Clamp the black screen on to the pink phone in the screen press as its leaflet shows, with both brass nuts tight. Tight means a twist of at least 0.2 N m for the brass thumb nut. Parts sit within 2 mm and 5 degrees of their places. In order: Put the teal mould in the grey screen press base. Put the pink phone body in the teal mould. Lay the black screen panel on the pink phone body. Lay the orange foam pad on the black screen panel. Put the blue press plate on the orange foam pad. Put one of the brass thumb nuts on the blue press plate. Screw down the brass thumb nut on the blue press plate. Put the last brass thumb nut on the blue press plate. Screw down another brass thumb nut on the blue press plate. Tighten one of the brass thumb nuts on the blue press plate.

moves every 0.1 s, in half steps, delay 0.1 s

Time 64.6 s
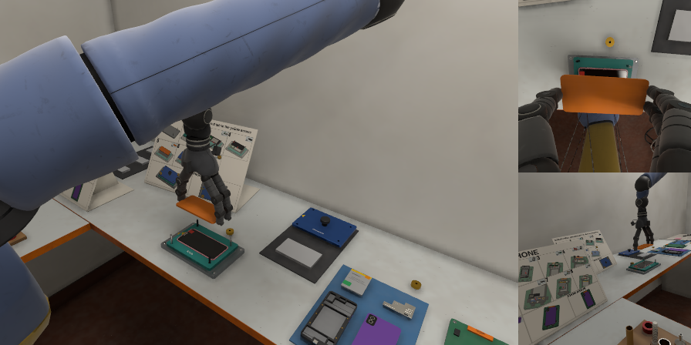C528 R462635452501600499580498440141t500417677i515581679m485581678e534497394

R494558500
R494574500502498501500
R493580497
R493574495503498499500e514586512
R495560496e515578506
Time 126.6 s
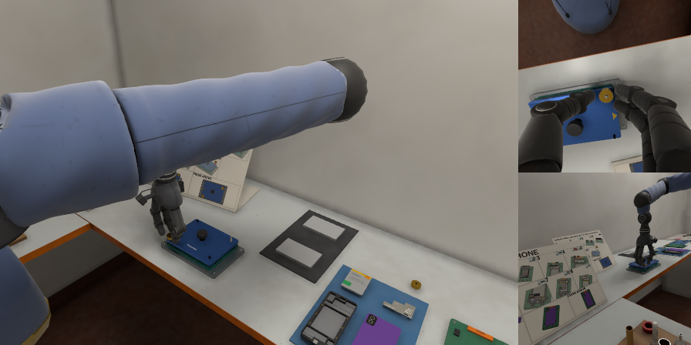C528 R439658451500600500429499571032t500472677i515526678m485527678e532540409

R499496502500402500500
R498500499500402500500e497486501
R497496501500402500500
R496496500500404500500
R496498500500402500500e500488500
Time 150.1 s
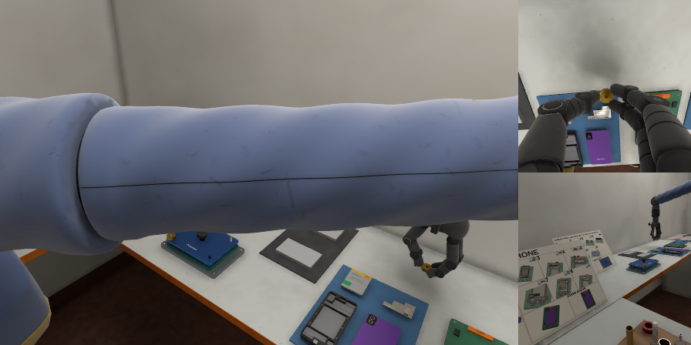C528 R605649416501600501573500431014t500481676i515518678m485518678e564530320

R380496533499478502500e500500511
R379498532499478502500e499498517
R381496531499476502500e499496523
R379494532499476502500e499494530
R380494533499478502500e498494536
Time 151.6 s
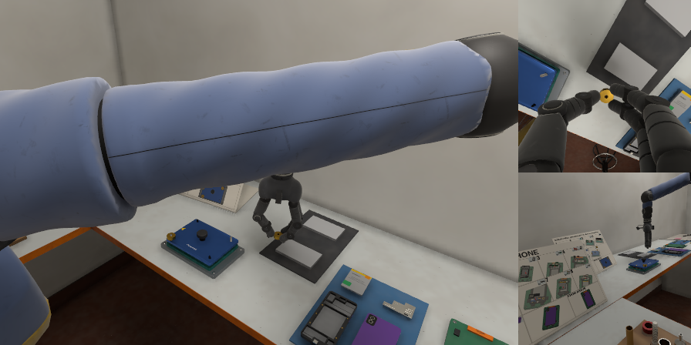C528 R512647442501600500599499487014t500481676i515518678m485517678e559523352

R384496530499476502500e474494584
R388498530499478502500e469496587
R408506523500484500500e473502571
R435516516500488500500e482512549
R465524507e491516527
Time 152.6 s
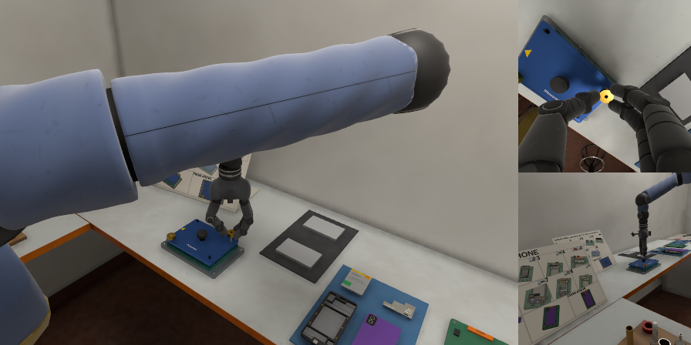C528 R482655451500600500600500507014t500481676i515518678m485517678e549525380

hold
hold
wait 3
R500498500
hold
hold
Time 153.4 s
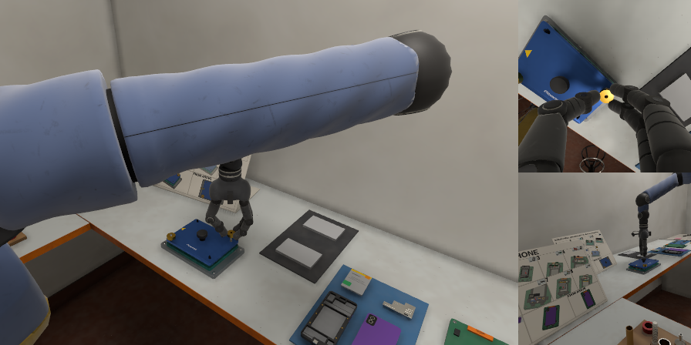C528 R482655451500600501600500507014t500481676i515518678m485517678e550526379

hold
R496496498500496500500
R496498498500494500500
R496498498500490500500
R496500498500490500500
R496502500500492500500
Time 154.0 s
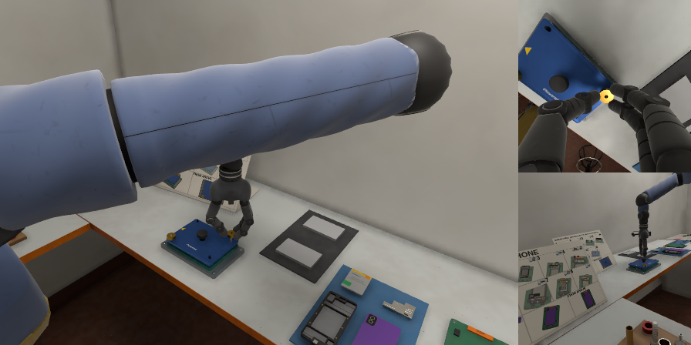C528 R482655451500600501599500512014t500481676i515518678m485517678e550526379

R497504501
R498504499
R498504499
hold
hold
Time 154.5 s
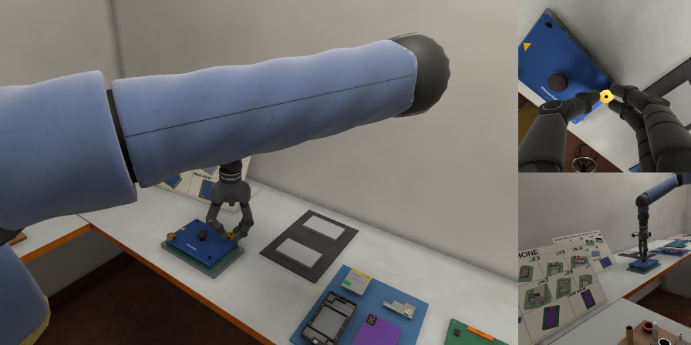C528 R482657451500600500599500515014t500481676i515518678m485517678e550527380

hold
Rt500504499i500497499m500496499
R498498499t500500499i500499500m500499500
R498502499t500498500i500502500m500502500
R498506499t500497500i500503500m500503500
R498506499t500497500i500504500m500504500
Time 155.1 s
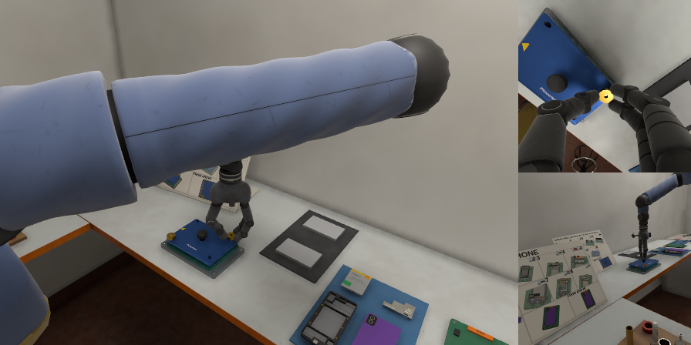C528 R482657451500600501599500515016t500479676i515519678m485518678e550527380

R498504499t500496500i500505500m500506500
Rt500496500
hold
R496498498t500499500
hold
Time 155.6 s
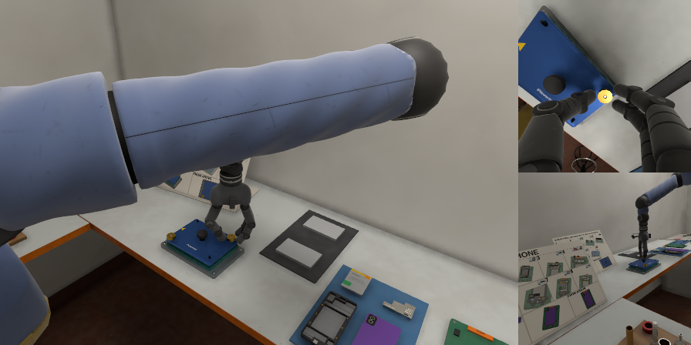C528 R482659451500600501599500515028t500474677i515524678m485525678e550528380

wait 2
Rt500505500i500495500m500494500
R496500498
Rt500505500m500494500
R498498499500506500500t500505500i500495500m500494500
R498496499500538500500t500501500i500495500m500494500e501504498
R498498499501574498500i500495500m500494500
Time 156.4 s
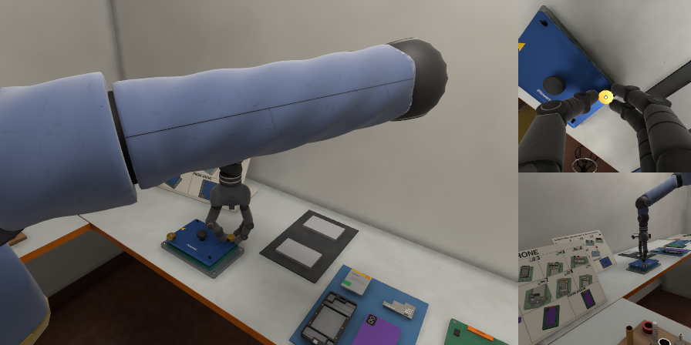C528 R482659451500600501599500513017t500479677i515519678m485519679e550528380

R497498501501594498500t500503499i500499500m500497499
R497498501500598500500t500509497i500497498m500495497
R497498501500598500500t500513495i500494497m500492496e505514493
R498498499500598500500t500513495i500492497m500491496
R500496500501598498500t500513495
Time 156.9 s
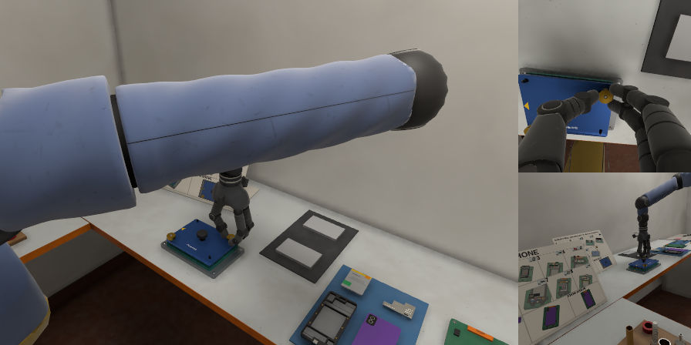C528 R482659451500600500579501439014t500480677i515517678m485516678e550532379

R500498500501598498500
R501498498500598500500e502512494
R501496498500598500500i500492497
R499496497500598500500
R499498497501596498500
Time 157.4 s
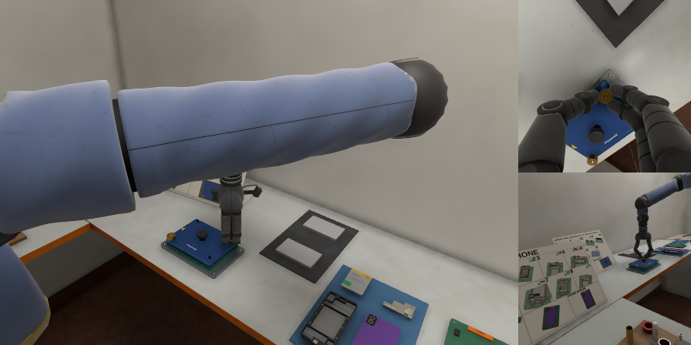C528 R482659452500600501501501400013t500480676i515517678m485516678e551535378

R499498497501596498500
R499496497498598499500e502514496
R500496496500598500500
R500498496500596500500
R498498495500596500500e505512493
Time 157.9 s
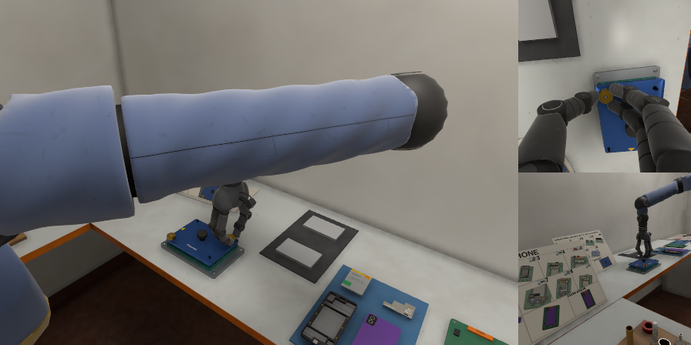C528 R483659452500600501422500437013t500480676i515517678m485515678e552540377

R498498495500598500500
R498496495500598500500
R498496495498598499500e502514496
R497498497498598499500
R495498496501598498500
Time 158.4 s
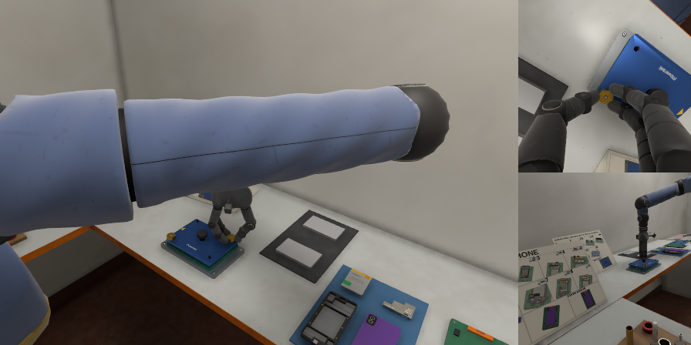C528 R483659451500600500402500522013t500480676i515517678m485516678e552543376

R495498496501598498500e502514494
R495498496500596500500
R495496496500596500500
R494498498500598500500e502512494
R494498498500598500500
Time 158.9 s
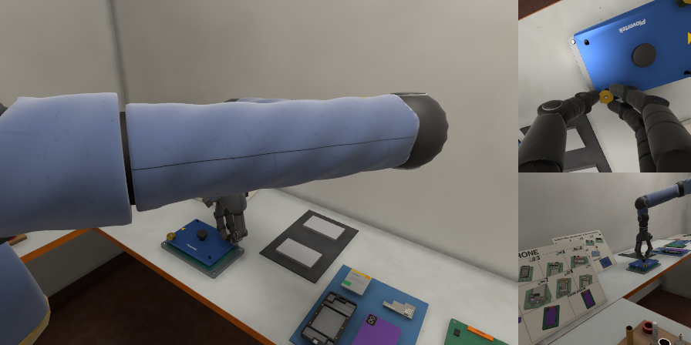C528 R483659451500600500456500590013t500481676i515517678m485516678e553546375

R494496498500576500500t500506498i500496499m500496499
R496498498500538500500t500499500i500499500m500500501
Rt500498500i500501500m500501500
Rt500497500i500503500m500503500
R496498498t500497500i500504500m500504499
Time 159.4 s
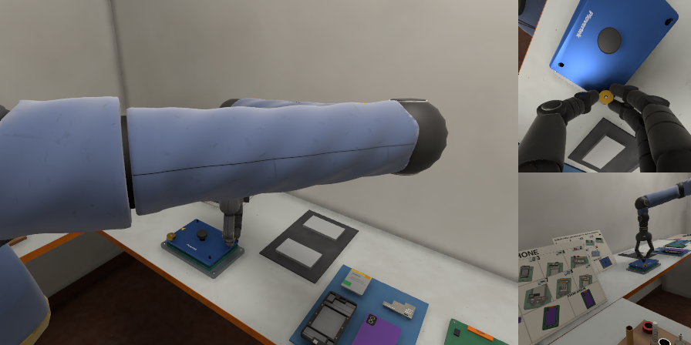C528 R483659451500600500508500600016t500479677i515518678m485517679e553548374

Rt500493500i500508500m500509500
Rt500495500i500507500m500510499
Ri500505500m500507500
Rt500499500m500502500
hold
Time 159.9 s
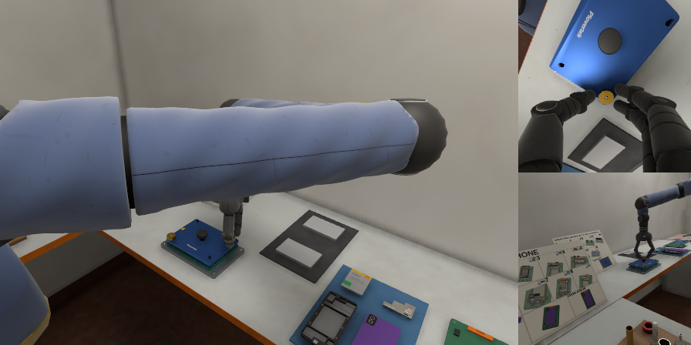C528 R482659451500600500507500600032t500473677i515526678m485527678e553548374

R498494499500478500500
R498492499500440500500e499488502
R498490499500414500500e499484502
R497490501500406500500e499488502
R498492499500404500500
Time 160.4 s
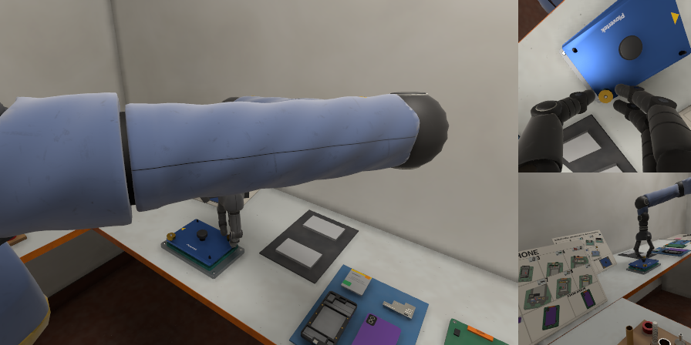C528 R483658451500600500462500593032t500472677i515527678m485527678e553546375

R500494500500404500500e500492500
R500496500500404500500
R497496501500402500500e500488504
R497498501500404500500
R497496501500404500500
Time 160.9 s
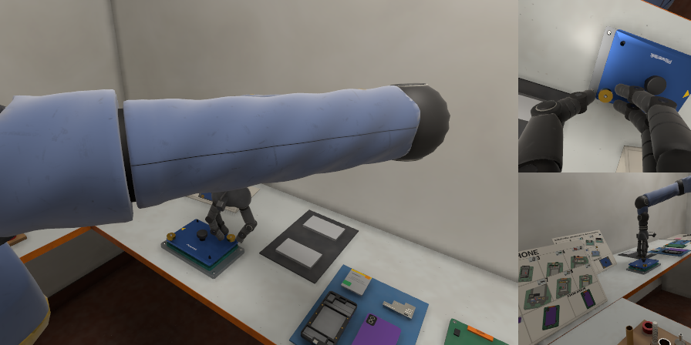C528 R483658451500600500404500529032t500472677i515527678m485527678e553543375

R498496499500404500500e500488500
R496498498500404500500
R496498500500404500500
R496498500500404500500e499488502
R497496501500404500500
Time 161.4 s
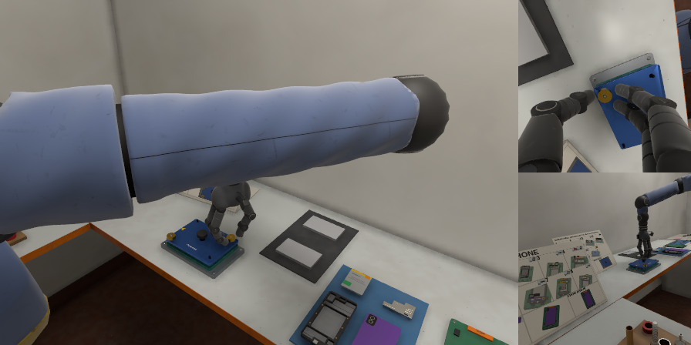C528 R482658451500600500417500444032t500472677i515527678m485527678e552540376

R498496499500404500500
R496496498500402500500e500488500
R496498498500402500500
R496496500500404500500
R496496500500404500500e499486502
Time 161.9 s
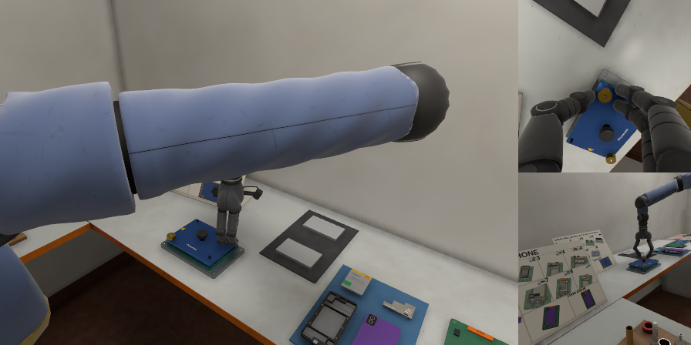C528 R482658451500600500492500400032t500472677i515527678m485527678e551536378

R496496498500404500500
R497498497500404500500
R497500497500404500500
R496500498500404500500e500488500
R496502498500404500500
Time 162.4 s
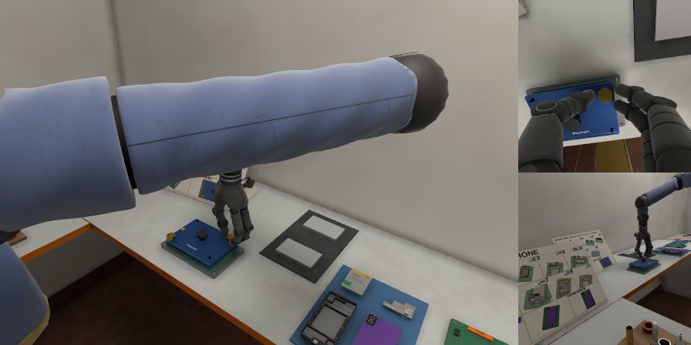C528 R482658451500600500572500431032t500472677i515527678m485527678e551533379

R496502498500404500500
R497504497500412500500e500490500
R499502497500446500500
hold
hold
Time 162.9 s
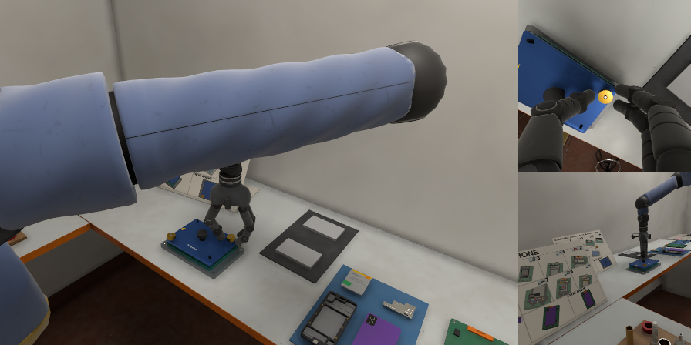C528 R482659451500600500600500492032t500472677i515527678m485527678e550529380

Rt500501500i500499500m500499500
Rt500505500i500495500m500495500
hold
Rt500505500i500495500m500495500
Rt500505500i500495500m500495500
Rt500505500i500495500m500495500
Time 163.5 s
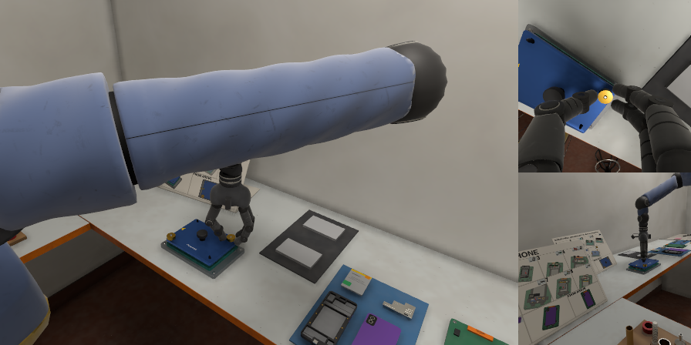C528 R482659451500600500600500492023t500477677i515522678m485522678e550529380

Rt500499500i500495500m500495500
Rt500499500i500495500m500495500
Ri500500499m500495500
R496498498500524500500i500501500m500495500
R496498500500564500500t500505498i500497499m500498499
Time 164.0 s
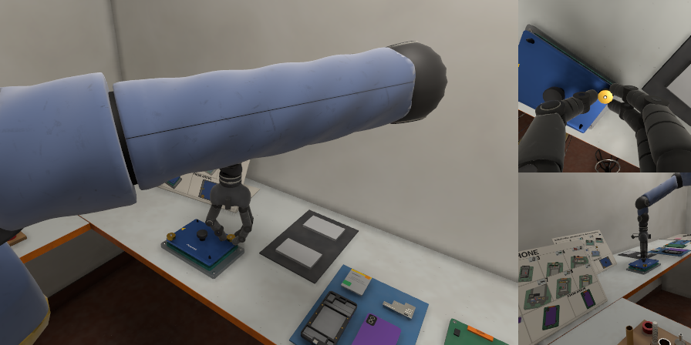C528 R482659451500600500600500491017t500477677i515518679m485516678e550529380

R497498501500590500500t500509497i500493498m500495497
R497498501501596498500t500513496i500489497m500491496e504514495
R498496499501596498500t500512496m500490496
R498496499501598498500
R500496500500598500500e506518490
